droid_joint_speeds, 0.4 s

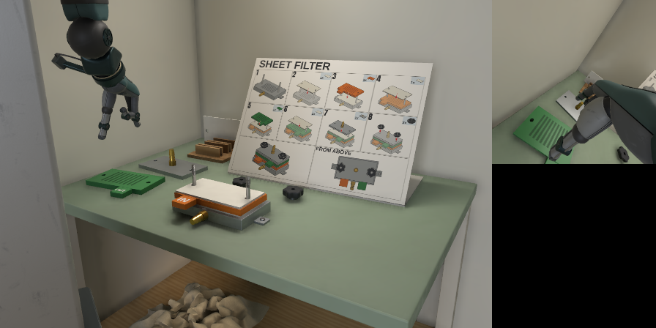R joints 38 65 115 -38 17, 455 -281 133, 14 11 -98, 62 -79 0, 71, tips 15 -12 123, 15 105 124, 7 43 74. Torso joints 947. Base. Camera -528 -105 361, 85 -42 -32, -45 -89 -2

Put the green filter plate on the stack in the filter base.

[0.00, -0.01, 0.00, 0.01, 0.00, 0.26, 0.000, 0.000, 0.000, 0.000, 0.000, 0.000, 0.000, 0.000, 0.000, -0.062, 0.000, 0.000, 0.000]
